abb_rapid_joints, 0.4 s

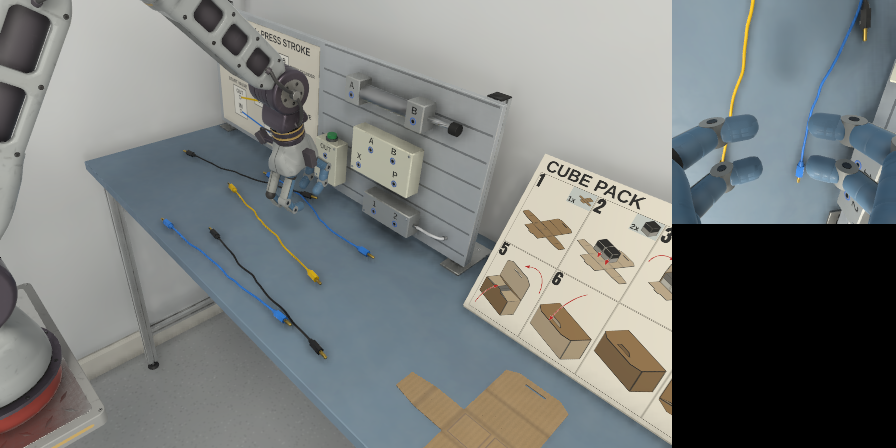R joints -2 25 110 3 32 -10, 876 23 103, 24 3 -97, 96 16 24, 35, tips 18 -26 131, 18 25 131, -18 25 130, -18 -25 130. Torso joints 334. Base. Camera 333 -640 635, 57 59 -57, 74 -67 5
MoveAbsJ [-1.6,24.9,109.7,3.0,31.7,-10.0], vmax, fine, tool0;
g_MoveTo 34.7;
Set_thumb [18.4,-25.5,131.0];
Set_index [18.4,25.2,131.1];
Set_middle [-18.4,24.8,130.4];
Set_ring [-18.4,-25.2,130.3];
Set_torso [334.3];
Set_base [0.0,0.0,0.0];

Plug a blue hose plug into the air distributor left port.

MoveAbsJ [5.6,37.4,91.6,3.3,49.4,-16.7], vmax, fine, tool0;
g_MoveTo 35.0;
Set_index [18.4,25.3,131.0];
Set_middle [-18.4,25.0,130.4];
Set_ring [-18.4,-25.0,130.3];
Set_base [-0.2,0.0,0.0];
